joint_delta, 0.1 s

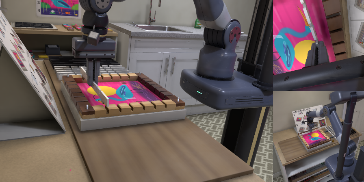R joints -15 50 66 0 64 -79, 590 144 90, 0 0 -100, 100 7 0, 4. Torso joints 534. Base. Camera 740 858 329, -35 -87 -34, -94 34 9

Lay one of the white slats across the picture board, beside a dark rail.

R500510509501480500496 B500500500
